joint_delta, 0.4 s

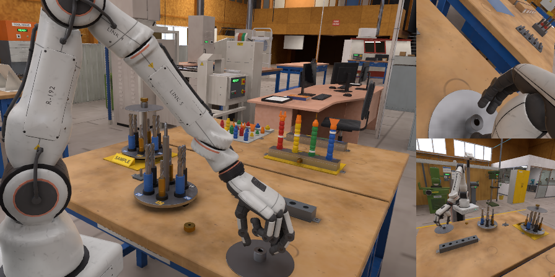R joints 45 9 132 -76 32 96, 348 -404 54, 0 0 -100, 0 -100 0, 48, tips 21 32 176, 34 101 178, 9 101 178, -14 57 94, -30 56 85. Torso joints 496. Base. Camera -401 -498 539, 91 30 -28, 32 -95 3

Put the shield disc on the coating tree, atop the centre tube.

R499508499489498515494t500503500i500496500m500495499r500500500l500501499 B500500500
